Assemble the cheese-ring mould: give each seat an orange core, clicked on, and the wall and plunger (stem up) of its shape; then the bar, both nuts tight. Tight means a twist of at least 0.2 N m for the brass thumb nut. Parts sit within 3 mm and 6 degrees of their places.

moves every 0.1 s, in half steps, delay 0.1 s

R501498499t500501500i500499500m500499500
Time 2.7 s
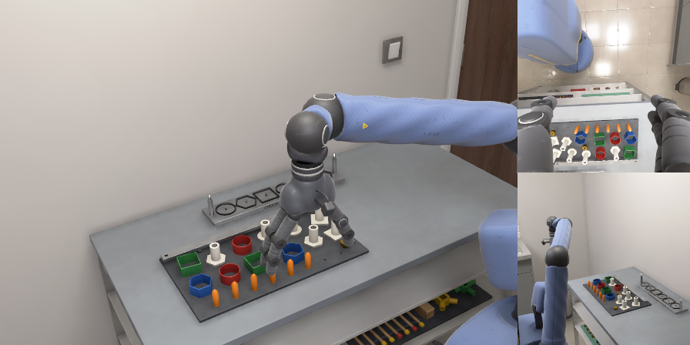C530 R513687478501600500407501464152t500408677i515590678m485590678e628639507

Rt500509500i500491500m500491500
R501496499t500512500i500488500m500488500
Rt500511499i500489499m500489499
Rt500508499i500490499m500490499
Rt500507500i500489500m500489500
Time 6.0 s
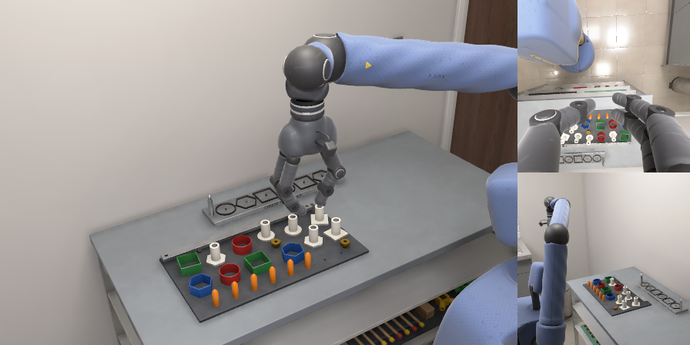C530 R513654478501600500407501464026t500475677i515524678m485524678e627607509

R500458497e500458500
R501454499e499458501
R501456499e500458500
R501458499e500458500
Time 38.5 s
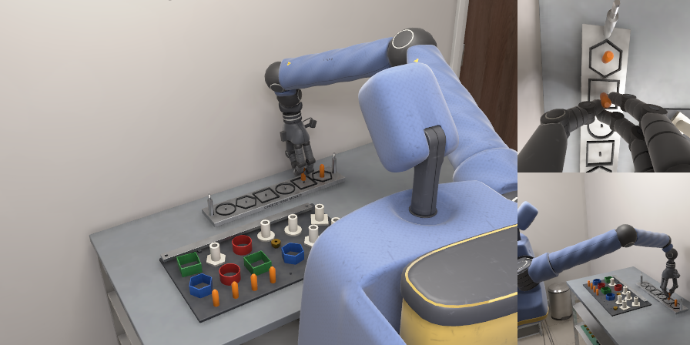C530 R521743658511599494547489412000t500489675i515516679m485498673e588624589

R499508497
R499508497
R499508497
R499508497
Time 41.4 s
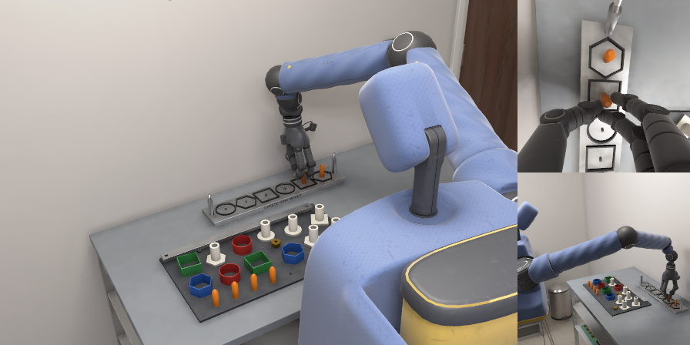C530 R521746658511599494547489412002t500487675i515521680m485502673e588626589

Rt500489501i500507499m500518504
R499494497i500503499m500517504
R499480497t500494501i500500499m500512503
R499462493
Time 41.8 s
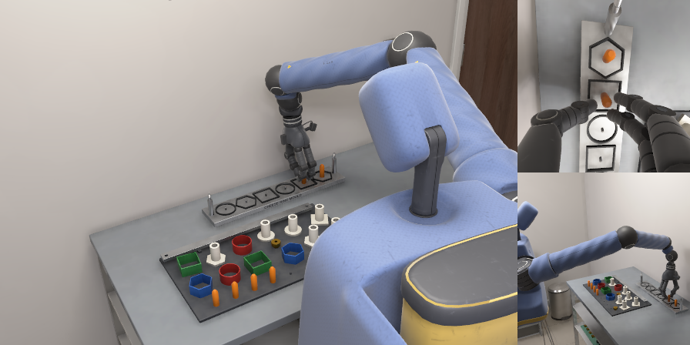C530 R521746658511599494547489412023t500477676i515526679m485518677e588626589

R497448481500498500500m500504501
R493446465500496500500i500499500
R483462435501496503500
R477482409501494503500e535476495
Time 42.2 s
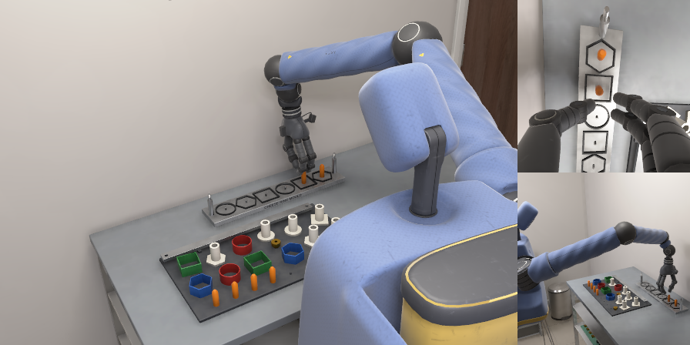C530 R520736653511599495548490413027t500475676i515525678m485523678e590619587

R476496393501492503500e532480496
R474498388499492502500
R471498385498492504500
R471498385500490504500
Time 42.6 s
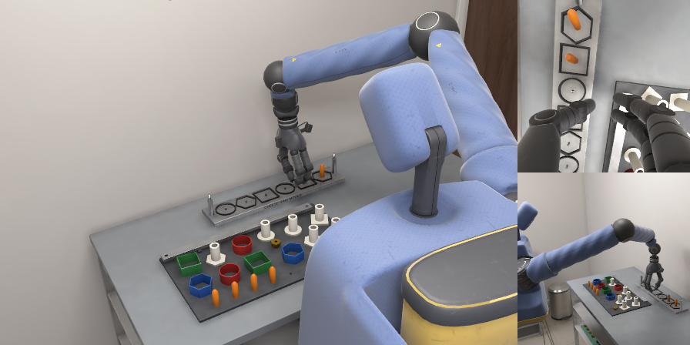C530 R514735627509600497554493416027t500475676i515524678m485523678e601613586

R473498385500490504500
R473498385498490504500e508492497
R473498385498490504500
R471498385498490504500
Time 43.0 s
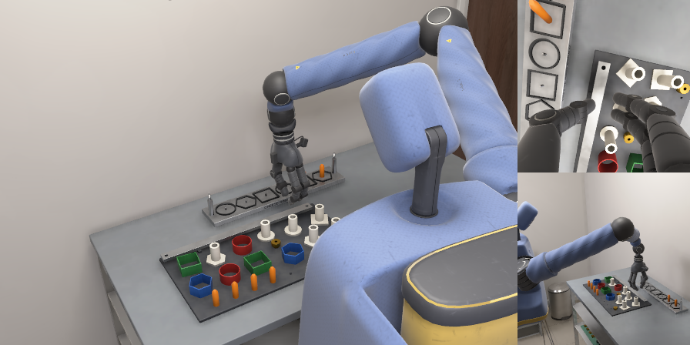C530 R509735606507600499560495420027t500475676i515524678m485523678e604611585

R472498387498490504500
R473498386498488504500e486498498
R473498386498488504500e480496496
R470498387500490504500e476498497
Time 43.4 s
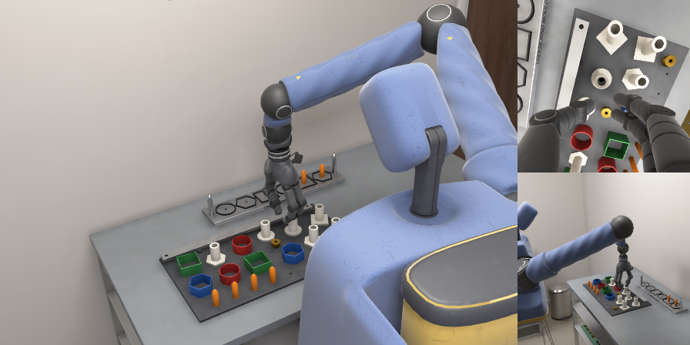C530 R504735582504600500566497425027t500475676i515524678m485523678e603609584

R471498385499492504500e470502499
R473498386499492504500e467498497
R472498387498490504500
R471498389499492502500
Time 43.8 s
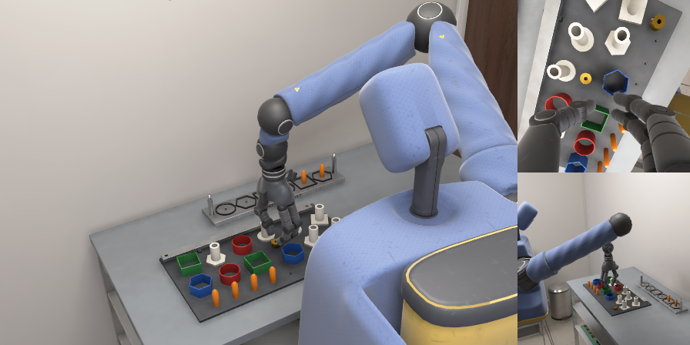C530 R498735555501600501572500431027t500475676i515524678m485523678e593607582

R476500400499494502500
R480504416499494502500
R488512445497496501500
R494520472
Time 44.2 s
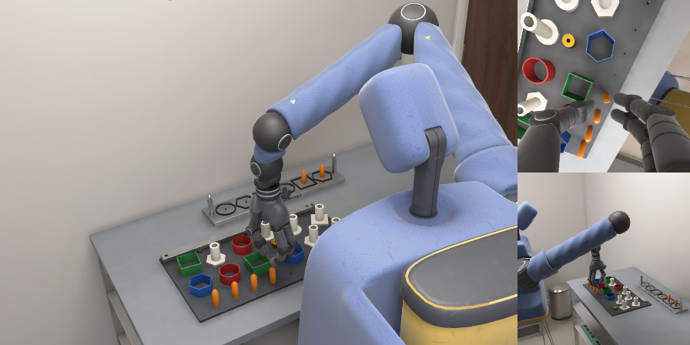C530 R494736539500600501575501434027t500475676i515524678m485523678e585607581

R498516488e494512504
hold
hold
hold
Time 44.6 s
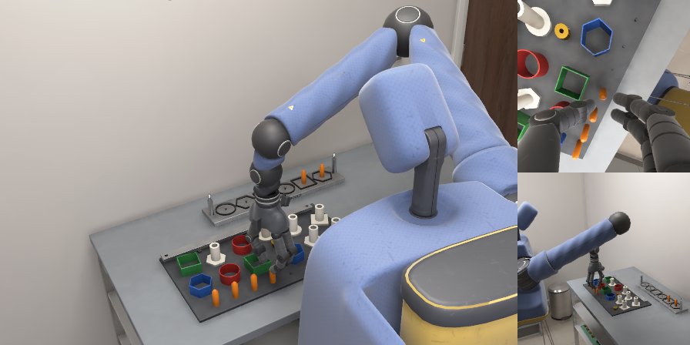C530 R494739537500600500575500434027t500475676i515524678m485523678e582608581

R496518498
R496538500t500504500i500495500m500496500
R496544500i500494500m500495500
R496536498t500505500i500494500
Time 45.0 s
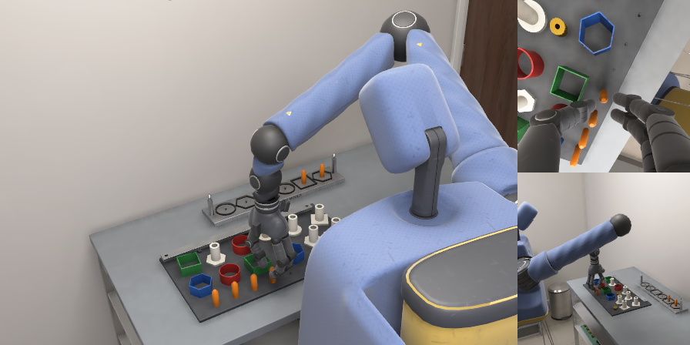C530 R493745537500600500575500434021t500477676i515521678m485521678e580613583

R499520497t500505500i500494500m500495500
Rt500504500i500494500m500495500
Rt500504500i500494500m500495500
Rt500504500i500494499m500495500
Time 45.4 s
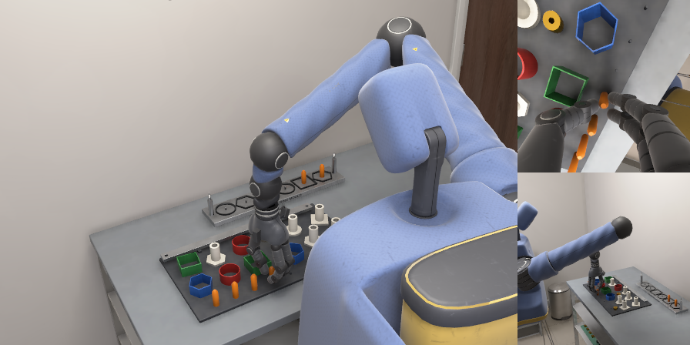C530 R493748537500600500575500434012t500482676i515516679m485516678e579615584

Rt500499500i500499499m500495500
Rt500499500m500495500
Rm500495500
Rt500506498i500495498m500497498
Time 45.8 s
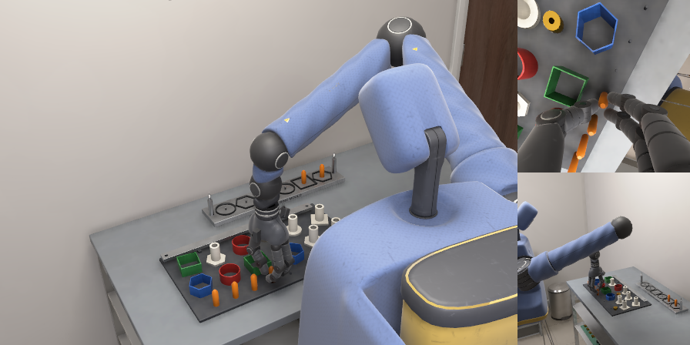C530 R493748537500600500575500434009t500481677i515515678m485510678e579615584

Rt500517493i500487495m500490495
Rt500527487i500479491m500483491
Rt500527486i500475489m500482491
Ri500472487
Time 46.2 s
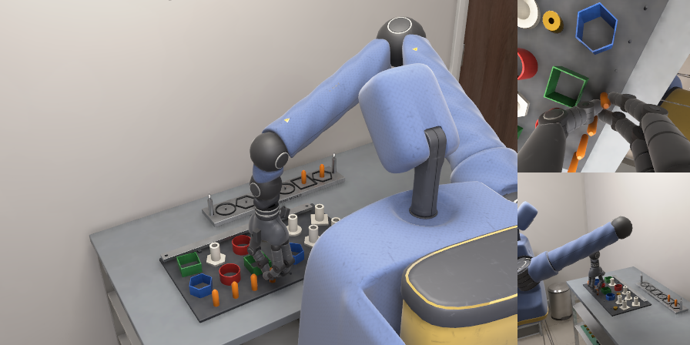C530 R493748537500600500575500434000t500488675i515516679m485499673e579615584

R499496497i500471487
R499482497i500470486
R499466497t500523488
R498444499500502500500e520464489
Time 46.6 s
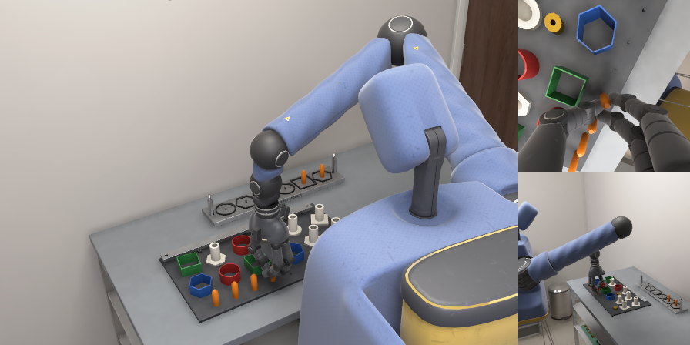C530 R493746537500600500575500434000t500488675i515516679m485498673e579614584

R500430506500504500500e528456485
R503440529500504500500e539464490
R505462556499504497500
R509480584499506497500
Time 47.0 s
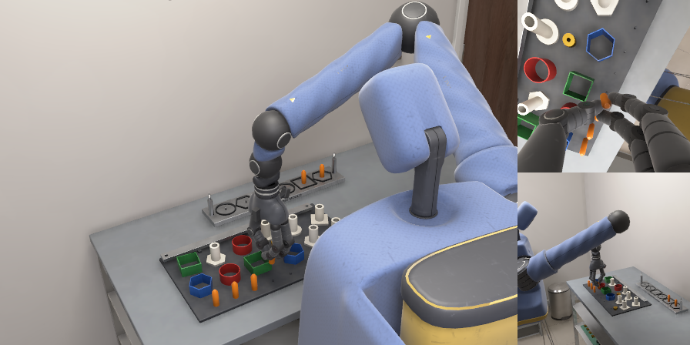C530 R494733544500600500573500431000t500488675i515516679m485498673e587605581

R511490601499508497500
R512492608499510497500
R512492608501510498500e536506506
R513494607501510498500e528504505
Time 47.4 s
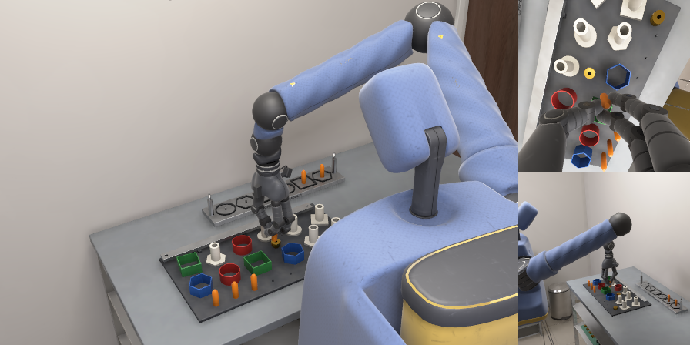C530 R496731567502600498568497427000t500488675i515516679m485498673e596607583

R510494608501510498500e521508506
R510496608501512498500e510512506
R512500608501512498500e507512505
R512500608501510498500
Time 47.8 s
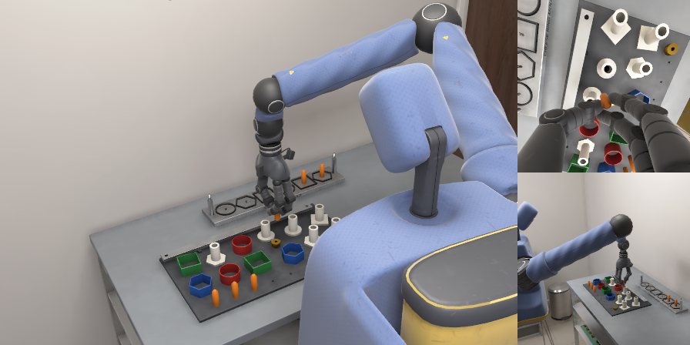C530 R499731590503600496562495421000t500488675i515516679m485498673e600608584

R512500608501510498500
R513506607501512498500t500522489i500469485
R513510607501510498500
R511514606501510498500e471522508
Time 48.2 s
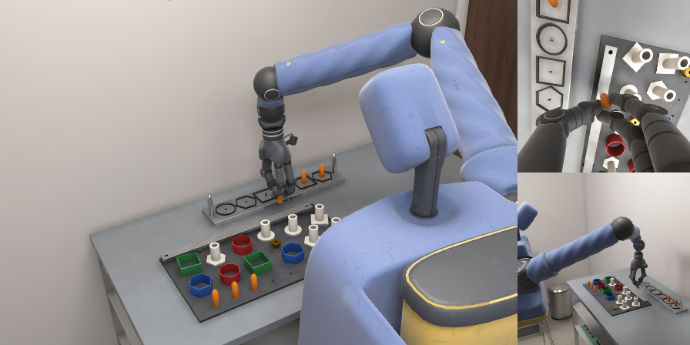C530 R501732611504600495556494417000t500488675i515516679m485498673e599611585

R511514606501510498500
R511514606501508498500
R512514604503508499500
R508514592503506499500
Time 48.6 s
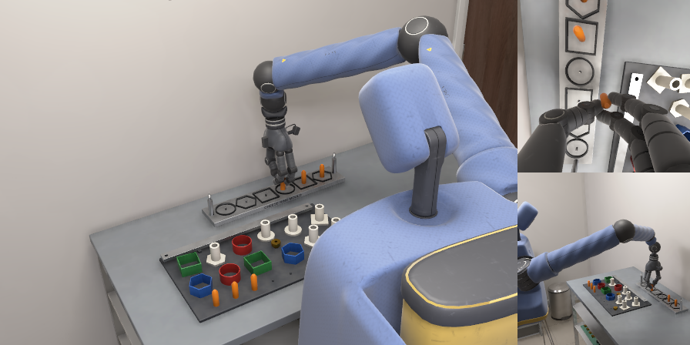C530 R504736638504600493550492414000t500488675i515516679m485498672e591618587

R509516575503504499500
R504522545503502499500
R500524517
R499514504
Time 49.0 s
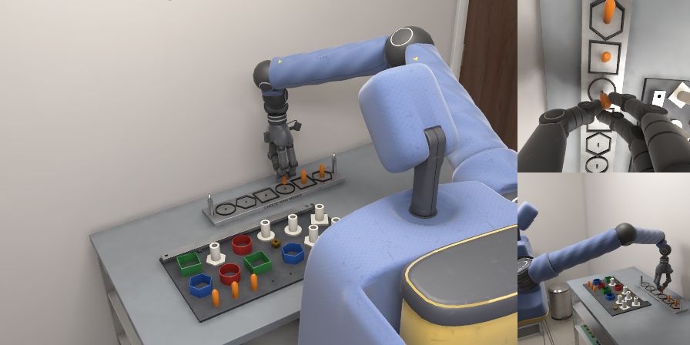C530 R506740649505600493548492413000t500488675i515516679m485498672e586622588

R499504497
hold
hold
R499498497501500498500t500522489i500468484
